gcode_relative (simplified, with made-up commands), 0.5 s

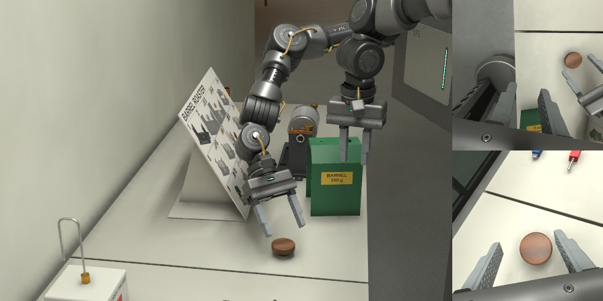R 559 183 66, -16 68 -72, 98 17 -5, 72. L 435 255 247, 0 0 -100, 80 -61 0, 31. Base. Camera 954 1353 754, -21 -90 -38, -97 23 -3

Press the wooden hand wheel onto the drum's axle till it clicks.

T1 G91 G1 X1.6 Y5.7 Z-1.8 A1.1 B-2.1 C2.2 S71.7
